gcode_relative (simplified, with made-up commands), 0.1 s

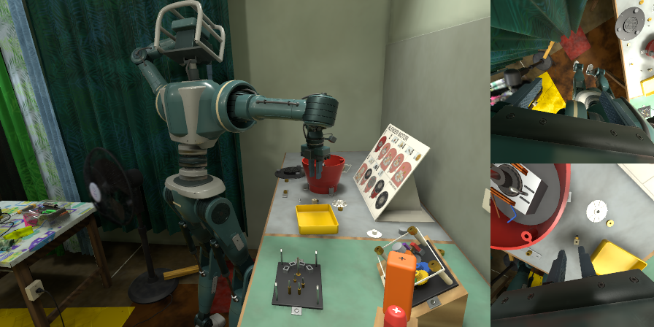R 302 -365 124, 1 0 -100, -11 -99 -1, 24. L 246 252 523, 0 0 -100, 0 -100 0, 110. Base. Camera -626 -987 541, 63 71 -30, 73 -68 -8

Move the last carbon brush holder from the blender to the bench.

T1 G91 G1 X13.2 Y5.6 Z11.7 A0.1 B0.0 C3.9 S23.8
